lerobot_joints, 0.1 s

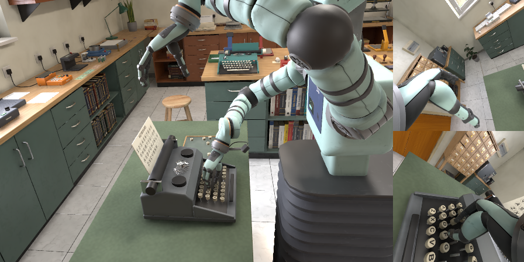R joints 50 35 -66 111 52 -67 54, 402 17 86, 4 6 -100, 64 77 7, 11, tips 12 23 104, 13 56 105, 5 36 62. L joints 138 72 -99 97 134 -115 115, 469 241 544, 0 0 -100, -87 -50 0, 81, tips 13 10 103, 18 -89 104, 3 -90 105. Torso joints 321. Base. Camera 306 888 746, 14 -88 -46, -99 -12 -7
{"right_j1.pos": 49.8, "right_j2.pos": 34.5, "right_j3.pos": -66.5, "right_j4.pos": 111.0, "right_j5.pos": 51.7, "right_j6.pos": -67.1, "right_j7.pos": 54.2, "right_grip.pos": 13, "right_thumb_x.pos": 12.4, "right_thumb_y.pos": 23.0, "right_thumb_z.pos": 104.3, "right_index_x.pos": 12.8, "right_index_y.pos": 55.9, "right_index_z.pos": 105.0, "right_middle_x.pos": 5.1, "right_middle_y.pos": 36.4, "right_middle_z.pos": 61.9, "left_j1.pos": 138.0, "left_j2.pos": 71.8, "left_j3.pos": -98.9, "left_j4.pos": 97.4, "left_j5.pos": 133.6, "left_j6.pos": -114.8, "left_j7.pos": 115.0, "left_grip.pos": 100, "left_thumb_x.pos": 12.7, "left_thumb_y.pos": 10.3, "left_thumb_z.pos": 103.3, "left_index_x.pos": 17.8, "left_index_y.pos": -89.0, "left_index_z.pos": 104.3, "left_middle_x.pos": 3.4, "left_middle_y.pos": -89.5, "left_middle_z.pos": 105.3, "t1.pos": 321.2, "forward.pos": 0.0, "left.pos": 0.0, "turn_left.pos": 0.0}

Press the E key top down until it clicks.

{"right_j1.pos": 49.0, "right_j2.pos": 34.1, "right_j3.pos": -66.9, "right_j4.pos": 109.6, "right_j5.pos": 50.5, "right_j6.pos": -65.7, "right_j7.pos": 53.2, "right_grip.pos": 13, "right_thumb_x.pos": 12.3, "right_thumb_y.pos": 23.1, "right_thumb_z.pos": 104.3, "right_index_x.pos": 12.7, "right_index_y.pos": 55.8, "right_index_z.pos": 105.0, "right_middle_x.pos": 5.1, "right_middle_y.pos": 36.5, "right_middle_z.pos": 62.1, "left_j1.pos": 137.8, "left_j2.pos": 71.7, "left_j3.pos": -98.8, "left_j4.pos": 97.1, "left_j5.pos": 133.5, "left_j6.pos": -114.7, "left_j7.pos": 114.9, "left_grip.pos": 100, "left_thumb_x.pos": 12.7, "left_thumb_y.pos": 10.3, "left_thumb_z.pos": 103.3, "left_index_x.pos": 17.8, "left_index_y.pos": -89.0, "left_index_z.pos": 104.3, "left_middle_x.pos": 3.4, "left_middle_y.pos": -89.5, "left_middle_z.pos": 105.3, "t1.pos": 321.1, "forward.pos": 0.1, "left.pos": 0.1, "turn_left.pos": 0.0}
